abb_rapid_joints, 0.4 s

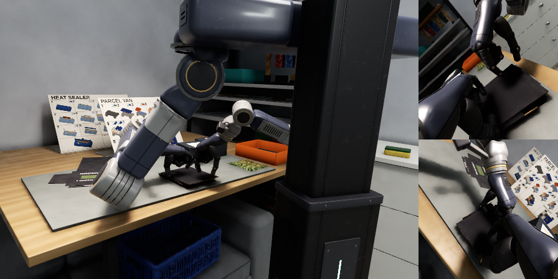R joints 11 38 -76 109 21 -82 32, 359 98 61, 0 1 -100, 70 71 0, 23, tips 15 21 124, 15 73 126, 6 44 74, -10 41 66, -21 39 60. L joints 81 36 -83 96 87 -73 -67, 428 170 32, 12 -31 -95, -33 89 -33, 26, tips 18 -18 107, 17 -75 107, 6 -43 74, -10 -40 66, -21 -39 60. Torso joints 622. Base. Camera -548 382 363, 93 -30 -20, -30 -95 4
T_ROB_R: MoveAbsJ [10.8,38.5,-75.8,108.8,20.8,-81.8,32.0], vmax, fine, tool0;
T_ROB_R: g_MoveTo 22.9;
T_ROB_R: Set_thumb [14.7,20.5,124.2];
T_ROB_R: Set_index [15.0,73.2,125.5];
T_ROB_R: Set_middle [6.4,43.6,74.2];
T_ROB_R: Set_ring [-9.6,40.6,66.4];
T_ROB_R: Set_little [-21.2,39.1,59.8];
T_ROB_L: MoveAbsJ [80.9,36.5,-83.3,96.0,86.9,-72.7,-66.5], vmax, fine, tool0;
T_ROB_L: g_MoveTo 26.1;
T_ROB_L: Set_thumb [17.6,-18.3,106.8];
T_ROB_L: Set_index [16.7,-75.4,107.2];
T_ROB_L: Set_middle [6.2,-43.3,74.1];
T_ROB_L: Set_ring [-9.6,-40.1,66.2];
T_ROB_L: Set_little [-21.3,-39.4,60.0];
Set_torso [622.3];
Set_base [0.0,0.0,0.0];

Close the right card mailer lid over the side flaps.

T_ROB_R: MoveAbsJ [10.7,38.7,-75.6,108.9,21.0,-82.0,32.0], vmax, fine, tool0;
T_ROB_R: g_MoveTo 23.0;
T_ROB_R: Set_thumb [15.2,20.5,125.1];
T_ROB_R: Set_index [15.3,73.9,125.0];
T_ROB_R: Set_middle [6.3,43.6,75.0];
T_ROB_R: Set_ring [-9.6,40.6,66.5];
T_ROB_R: Set_little [-20.8,39.0,60.2];
T_ROB_L: MoveAbsJ [81.7,35.6,-83.6,95.5,87.1,-72.8,-67.6], vmax, fine, tool0;
T_ROB_L: g_MoveTo 30.1;
T_ROB_L: Set_thumb [20.9,-13.5,106.2];
T_ROB_L: Set_middle [6.3,-43.3,74.2];
T_ROB_L: Set_ring [-9.6,-40.6,65.8];
T_ROB_L: Set_little [-21.2,-39.4,60.1];
Set_base [-0.1,0.0,0.0];
